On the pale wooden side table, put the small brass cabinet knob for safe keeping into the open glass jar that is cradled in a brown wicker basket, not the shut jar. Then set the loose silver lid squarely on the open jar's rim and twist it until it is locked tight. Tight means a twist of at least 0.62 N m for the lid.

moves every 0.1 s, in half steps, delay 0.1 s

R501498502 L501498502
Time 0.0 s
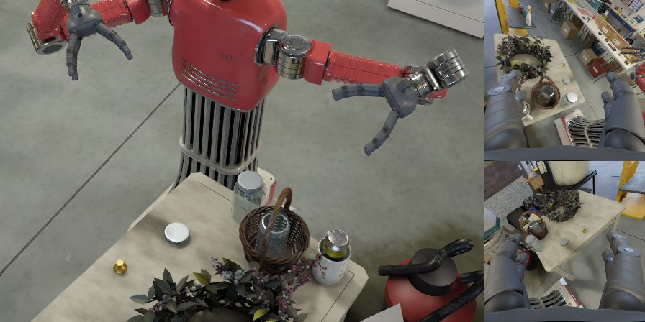C545 R437766591543548424410528467126t518426647i518574647m482574647r482426647e384806670 L589749533417548472452463580126t518574647i518426647m482426647r482574647e649778607

hold
hold
hold
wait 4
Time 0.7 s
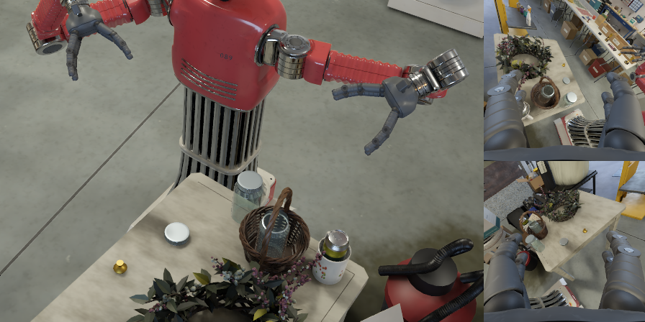C545 R437766591543548424410528467126t518426647i518574647m482574647r482426647e384806670 L589749533417548472452463580126t518574647i518426647m482426647r482574647e649778608

hold
R502498499499498503500
R504508486497492511500t500504500i500496500m500496500r500504500
R506522474493482520500t500507500i500493500m500493500r500507500
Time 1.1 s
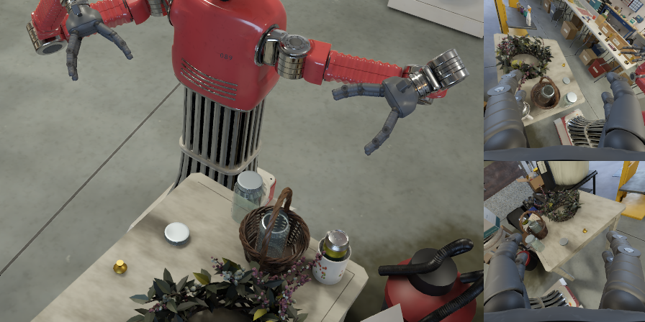C545 R437766590543548424410528466126t518426647i518574647m482574647r482426647e384806670 L589749533417548472452463580126t518574647i518426647m482426647r482574647e649778608

R509536458492472530500t500510500i500490500m500490500r500510500
R512546448488466541500t500510500i500490500m500490500r500510500
R513550442487462546500t500509500i500490500m500490500r500510500
R514552439487460546500t500507500i500489500m500489500r500511500
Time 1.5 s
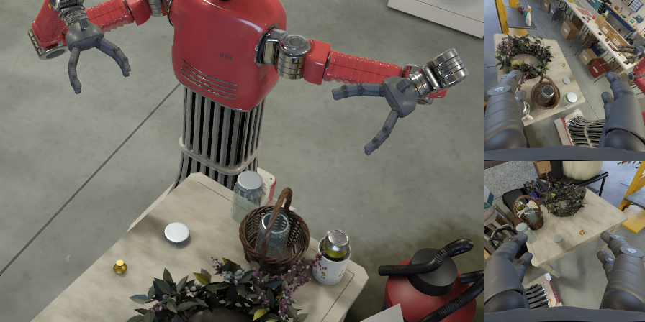C545 R439774582546554429415506448111t518437647i518563647m482563647r482437647e386808665 L589749533417548472452463580126t518574647i518426647m482426647r482574647e649778608

R514554439485458547500t500505500i500489500m500489500r500511500
R516556438486458549500t500505500i500489500m500489500r500511500
R516556438486458549500t500506499i500489498m500489498r500511498
R516554438485460547500t500507500i500489494m500489494r500511494
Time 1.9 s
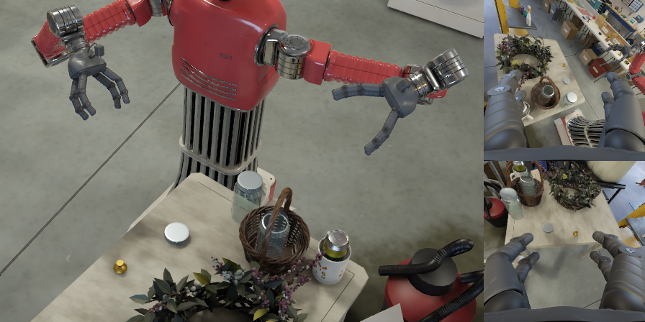C545 R442787569546564438438473426090t518445647i518551647m482551647r482449647e391807657 L589749533417548472452463580126t518574647i518426647m482426647r482574647e649778608

R514556439485460547500t500508500i500489490m500489490r500511490
R514556439483460548500t500509498i500490487m500490487r500510487
R517556440486458549500t500509494i500496493m500496493r500504493
R517558440486458549500t500509491i500496493m500496493r500504493
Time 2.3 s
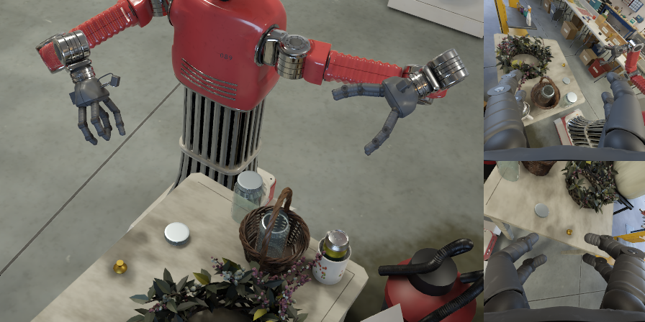C545 R445799555540573444477449417066t518454646i518536638m482536638r482464638e396806649 L589749533417548472452463580126t518574647i518426647m482426647r482574647e649778608

R516558438484458550500t500509488
R517560440485460547500t500504494
R517560440485460547500t500502496m500499499
R517562440485458547500t500502497
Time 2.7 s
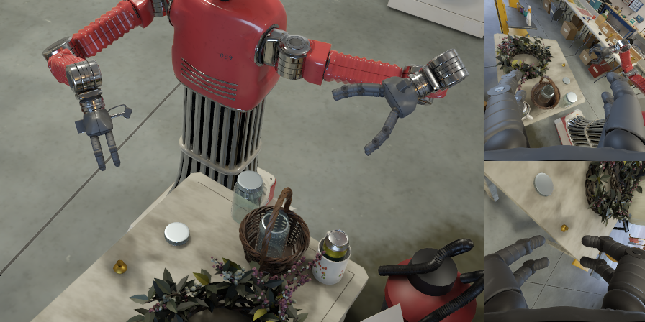C545 R448813542530580448523441423050t518466635i518532631m482532631r482468631e404804640 L589749533417548472452463580126t518574647i518426647m482426647r482574647e649778608

R517560440485458547500t500503497i500499500m500499500r500501500
R515560441485460547500t500503501i500495499m500495499r500505499
R517564440484460550500t500499501i500499500m500500499r500501500
R517564440483460548500t500501498i500501500m500501500r500499500
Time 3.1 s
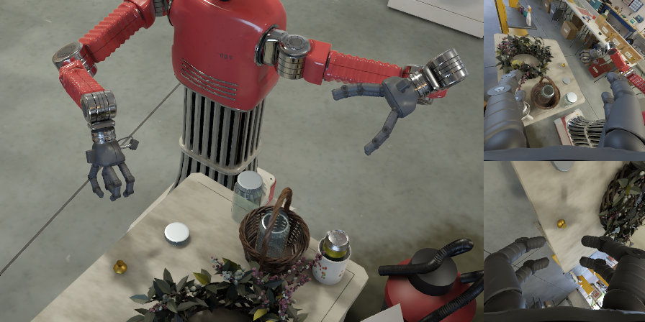C545 R452827529517583446564449442047t518468632i518531631m482531631r482469631e412803633 L589749533417548472452463580126t518574647i518426647m482426647r482574647e649778608

R517564440485458547500
R515564441485458547500
R516562443485460547500
R516558447488464544500
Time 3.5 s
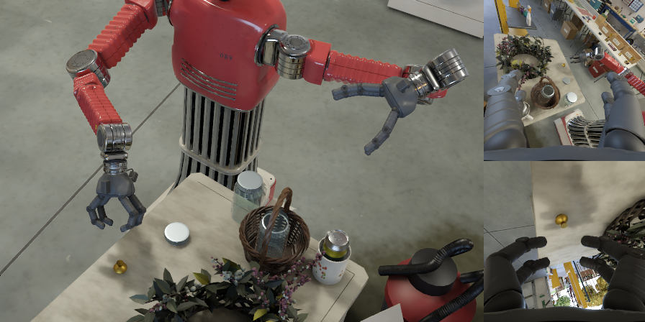C545 R454842515505581441592473472047t518469631i518531630m482531630r482469630e423804626 L589749533417548472452463580126t518574647i518426647m482426647r482574647e649778608

R513548458489470534500
R510534469491478525500
R505518484494488515500
hold
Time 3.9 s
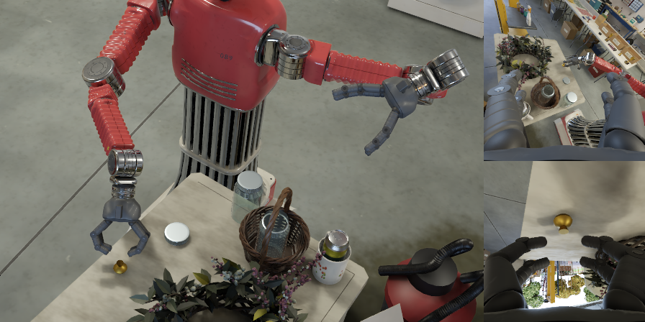C545 R457853505498576435600498495047t518469631i518531630m482531631r482469630e434805622 L589749533417548472452463580126t518574647i518426647m482426647r482574647e649778608

hold
hold
hold
hold
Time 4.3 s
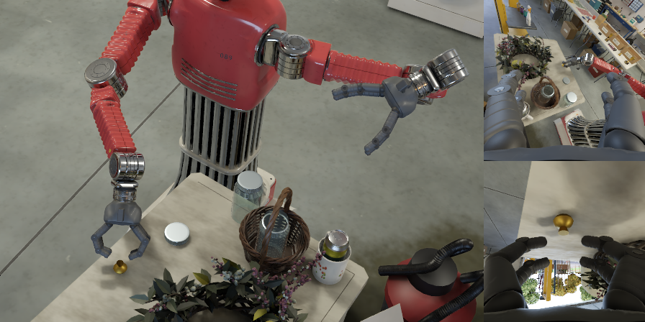C545 R457854505498576435600500497047t518469631i518531630m482531631r482469630e435806622 L589749533417548472452463580126t518574647i518426647m482426647r482574647e649778608

R501496502 L502494503
hold
hold
hold
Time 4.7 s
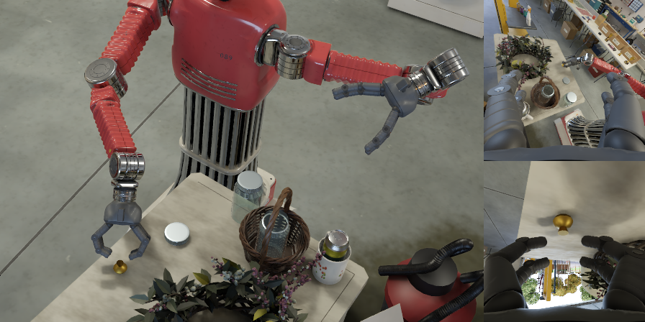C545 R457854505498576435600500497047t518469631i518531630m482531631r482469630e435806622 L589748534417548472452463580126t518574647i518426647m482426647r482574647e649778607

R502498499
R501502497
R501506497
R501508497
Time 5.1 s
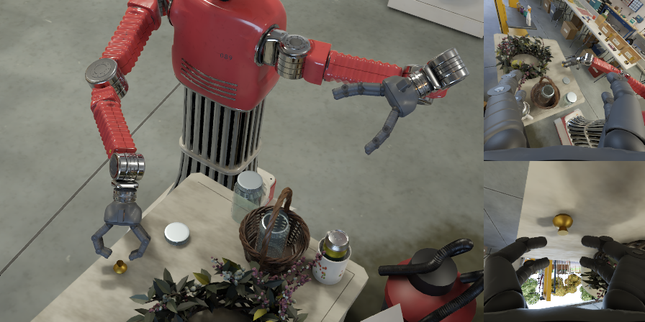C545 R457854504498576435600500497047t518469631i518531630m482531631r482469630e435806622 L589748533417548472452463580126t518574647i518426647m482426647r482574647e649778607

R500508496
R500506496
R503506496
R501506497
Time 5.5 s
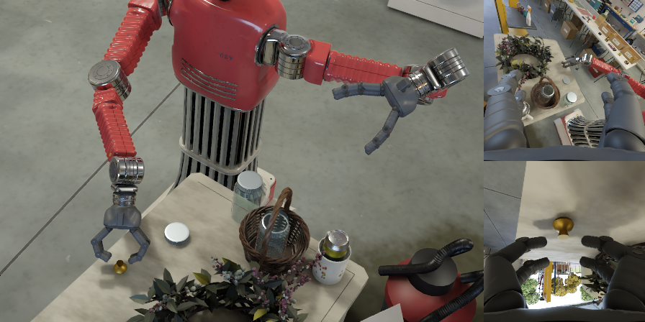C545 R457856503498576435600500497047t518469631i518531630m482531631r482469630e437806621 L589748533417548472452463580126t518574647i518426647m482426647r482574647e649778607

R500506496
R500506496
R503508496
R500508496
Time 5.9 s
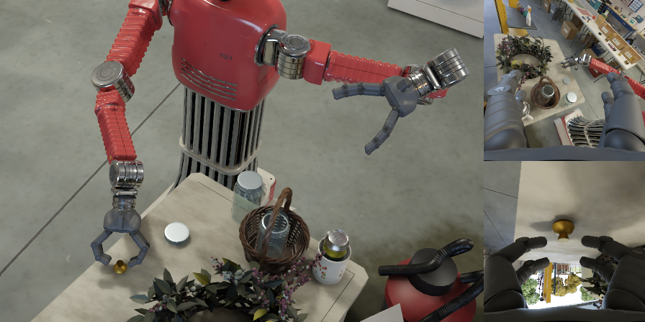C545 R457858502498576435600500497047t518469631i518531630m482531631r482469630e440807620 L589748533417548472452463580126t518574647i518426647m482426647r482574647e649778607

R500506496
R500506496
R501506497
R501508497
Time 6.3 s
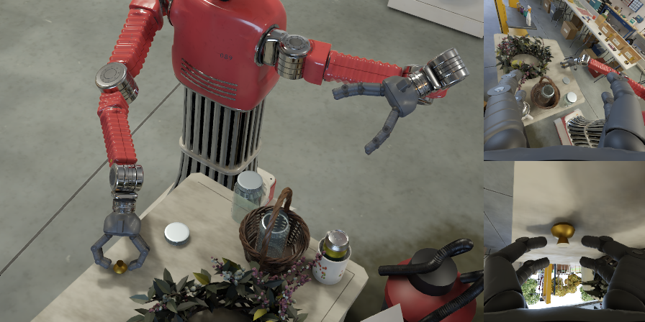C545 R457861501498576435600500497047t518469631i518531630m482531631r482469630e443807620 L589748533417548472452463580126t518574647i518426647m482426647r482574647e649778607

R499508498
R500508500
R501506502
R501506502
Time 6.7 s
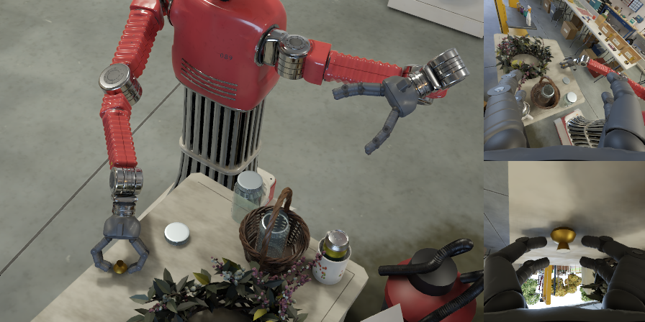C545 R457863500498576435600500497047t518469631i518531630m482531631r482469630e445808619 L590748533417548472452463580126t518574647i518426647m482426647r482574647e649778607

R500504500
R500504500
R501496502
hold
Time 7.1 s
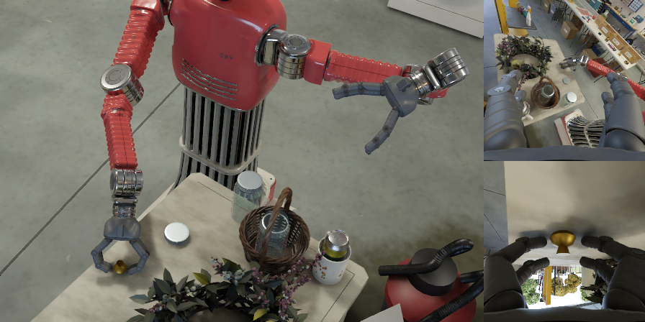C545 R457864500498576434600500497047t518469630i518531630m482531631r482469630e446808619 L590748534417548472452463580126t518574647i518426647m482426647r482574647e649778607

Ri500501501
hold
R500498500
hold
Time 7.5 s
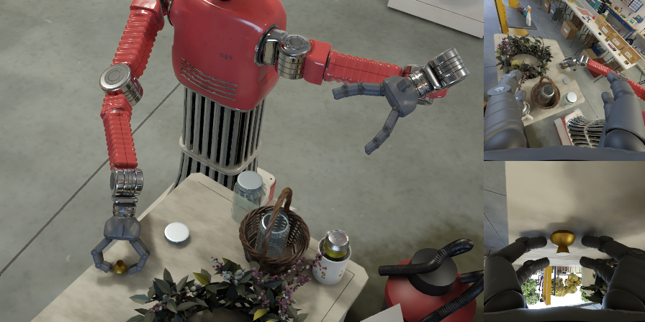C545 R457864500498576435600500497047t518469630i518532631m482531631r482469630e445808619 L590748534417548472452463580126t518574647i518426647m482426647r482574647e649778607

Rt500501500i500498500m500498500r500502500
Rt500504500i500495500m500495500r500505500
hold
Rt500506500i500495500m500495500r500505500
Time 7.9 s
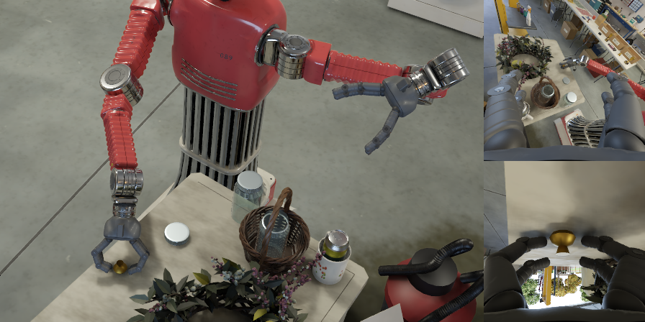C545 R457864500498576435600500497045t518470630i518530630m482530631r482470630e446808619 L590748534417548472452463580126t518574647i518426647m482426647r482574647e649778607

Ri500495500m500495500r500505500
Ri500495500m500495500r500505500
Rt500502500i500495500m500495500r500505500
Rt500502500i500495500m500495500r500505500
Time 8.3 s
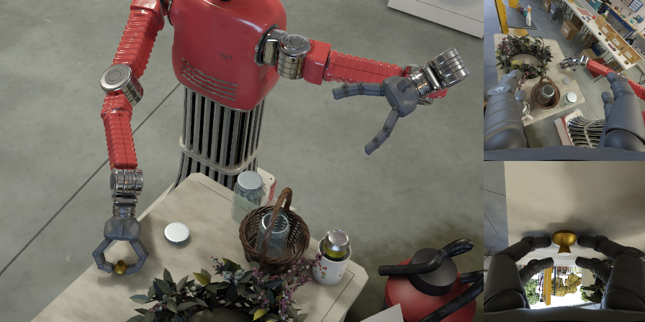C545 R457864500498576435600500497034t518475630i518525630m482524630r482476630e446808619 L590748534417548472452463580126t518574647i518426647m482426647r482574647e649778607

Rt500497500i500501500m500495500r500505500
Rt500497500i500501500m500495500r500505500
Rm500495500r500505500
Rm500495500r500505500
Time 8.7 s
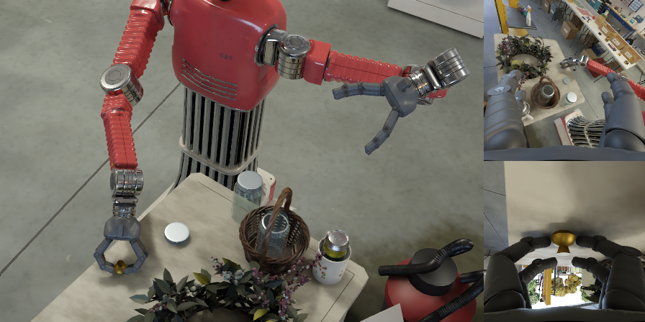C545 R457864500498576435600500497034t518474631i518524630m482518630r482482630e446808619 L590748534417548472452463580126t518574647i518426647m482426647r482574647e649778607

Rm500495500r500505500
Rm500495500r500505500
Rm500495500r500505500
Rm500495500r500505500
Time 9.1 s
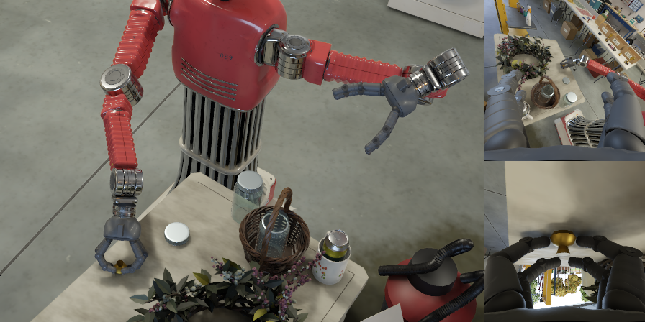C545 R457864500498576435600500497035t518473630i518524630m482512631r482487630e446808619 L590748534417548472452463580126t518574647i518426647m482426647r482574647e649778607

Rm500495500r500505500
Rm500495500r500505500
Rt500505500i500499500m500499500r500501500
Rt500508499i500495499m500497498r500503498
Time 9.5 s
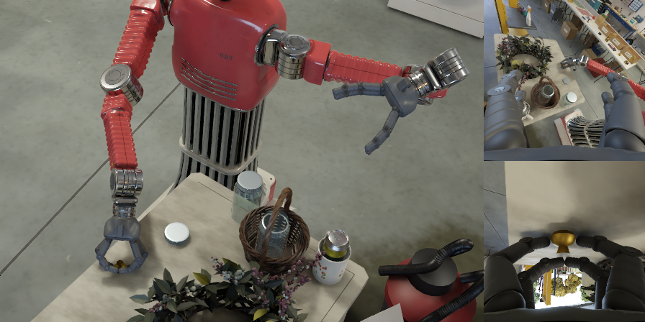C545 R457864500498576435600500497035t518473630i518524630m482507631r482493631e446808619 L590748534417548472452463580126t518574647i518426647m482426647r482574647e649778607

Rt500508499
Ri500494499m500496498r500504498
Ri500494498
Rt500505499i500493498m500496498r500504498
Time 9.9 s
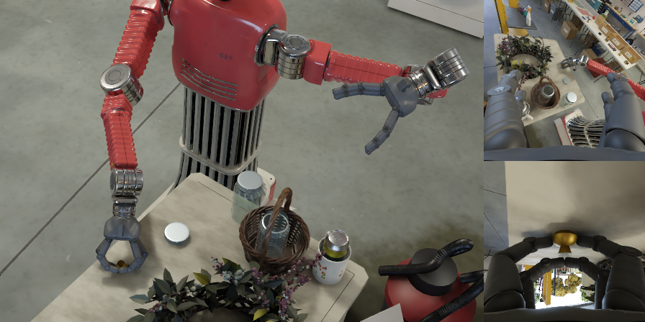C545 R457864500498576435600500497030t518478631i518524631m482506630r482493630e446808619 L590748534417548472452463580126t518574647i518426647m482426647r482574647e649778607

hold
hold
R499488503t500505498i500492497m500495497r500505497
R501476506i500491497m500494497r500506497
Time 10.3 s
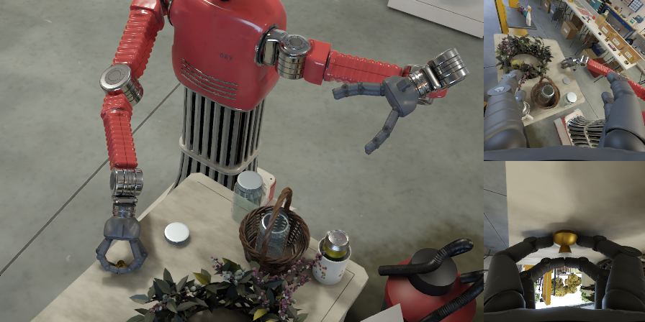C545 R457864500498576435600500497030t518478631i518524631m482506630r482494630e446808619 L590748534417548472452463580126t518574647i518426647m482426647r482574647e649778607

R500464512497498502500t500504498i500493497m500497498r500503498
R498456522496494505500
R494454538497490511500i500494498
R490454552494486515500
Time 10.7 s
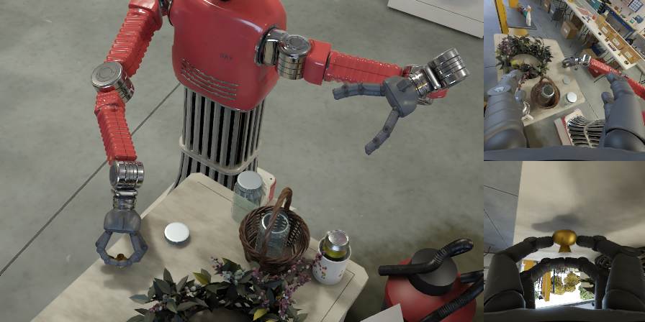C545 R457857503498575433600502499029t518478631i518524631m482506630r482494630e437808621 L590748533417548472452463580126t518574647i518426647m482426647r482574647e649778607

R487456562492482518500i500493497m500496498r500504498
R485454575490478524500t500505498i500492497m500495498r500505498
R485452584490474526500i500491496m500494497r500506497
R481448593489472529500t500506497i500490496
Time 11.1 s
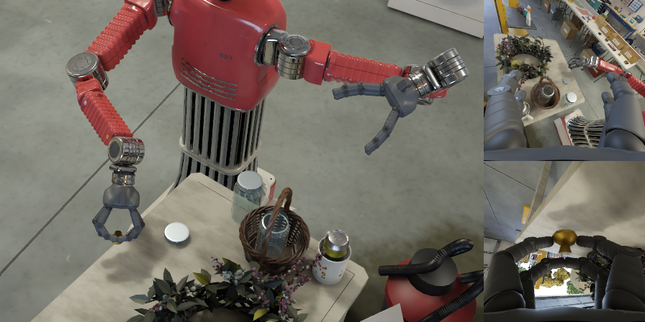C545 R454848516496570429598516511029t518479631i518524631m482506630r482494630e418807630 L589748533417548472452463580126t518574647i518426647m482426647r482574647e649778607

R479444601489468534500t500507497i500489496m500493496r500507496e408468570
R478442604487468535500e414460576
R479442606487468535500
R478444604489468534500
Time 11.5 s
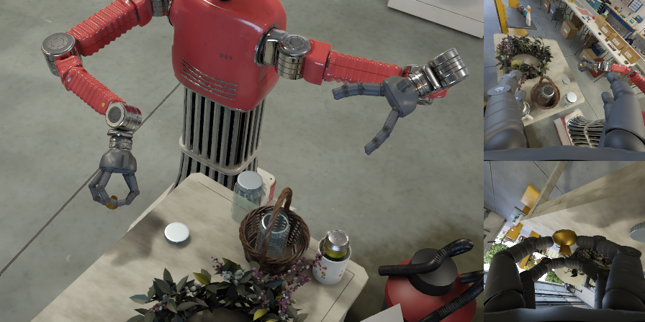C545 R449837537497562422587540529029t518479631i518523631m482506630r482494630e398801645 L589748533417548472452463580126t518574647i518426647m482426647r482574647e649778607

R477444602489468534500
R478446600488468532500
R480448591487470530500
R485456575490476526500
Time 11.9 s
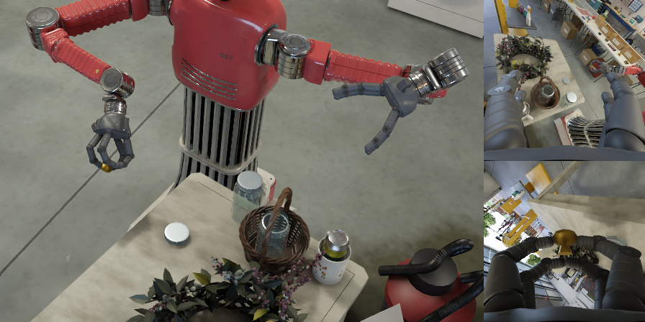C545 R445825558501555416566562542029t518479631i518523631m482506630r482494630e384793664 L589748533417548472452463580126t518574647i518426647m482426647r482574647e649778608

R489468554493482520500
R493482529497490511500
Rt500505497i500492496m500495497r500505497
Rt500503499i500494498m500497499r500503499
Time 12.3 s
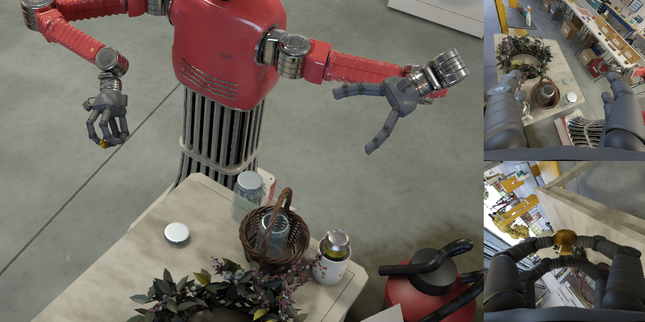C545 R442819571505550414550574545029t518479631i518523631m482506630r482494630e379789677 L590748534417548472452463580126t518574647i518426647m482426647r482574647e649778608

R502496499
hold
Rt500504498m500497498
hold
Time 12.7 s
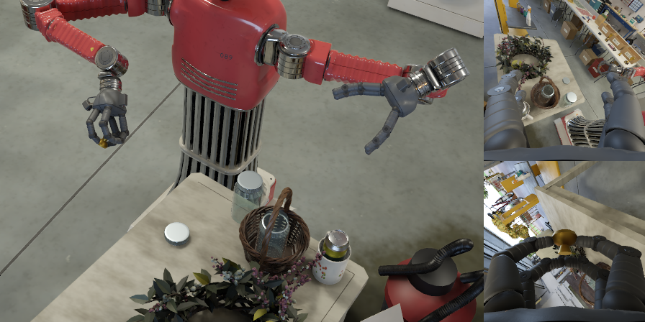C545 R442819571505550414550573546029t518478632i518524631m482506631r482494630e379788677 L589748534417548472452463580126t518574647i518426647m482426647r482574647e649778608

R500498500
L501498502
Re501494502 Le505492509
Le507486517
R501498502e502490503 L501498502e507482517
